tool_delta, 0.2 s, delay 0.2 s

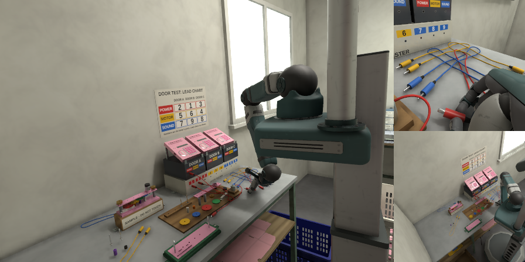R 218 523 1019, -51 81 28, 46 -1 89, 1, tips 18 35 106, 19 56 108, 6 45 63. Camera 527, -2 18 98, 99 10 0

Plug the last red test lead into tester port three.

R488464495505493493499t500506497i501494497m500500500
